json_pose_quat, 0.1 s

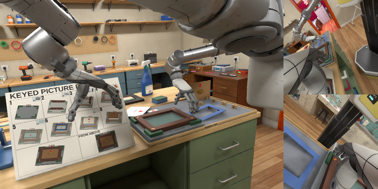R 503 -145 932, 3 6 -100, -96 28 -1, 104, tips 7 -24 126, 25 127 125, 7 128 126, -11 128 122. L 447 365 1068, 0 0 -100, 5 100 0, 104, tips 7 24 126, 25 -126 126, 7 -127 126, -12 -127 123. Base. Camera -61 605 1266, 74 -61 -26, -65 -76 -7
{"right": {"position": [0.503, -0.145, 0.932], "rotation": [0.028, -0.601, 0.799, 0.015], "gripper": 0.104, "thumb": [0.007, -0.024, 0.126], "index": [0.025, 0.127, 0.125], "middle": [0.007, 0.128, 0.126], "ring": [-0.011, 0.128, 0.122]}, "left": {"position": [0.447, 0.365, 1.068], "rotation": [0.001, -0.026, -1.000, -0.001], "gripper": 0.104, "thumb": [0.007, 0.024, 0.126], "index": [0.025, -0.126, 0.126], "middle": [0.007, -0.127, 0.126], "ring": [-0.012, -0.127, 0.123]}, "base": [0.000, 0.000, 0.000]}

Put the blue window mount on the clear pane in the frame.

{"right": {"position": [0.487, -0.199, 0.928], "rotation": [-0.002, -0.605, 0.796, -0.005], "thumb": [0.007, -0.026, 0.125]}, "left": {"gripper": 0.103, "thumb": [0.007, 0.025, 0.126], "ring": [-0.011, -0.128, 0.122]}}
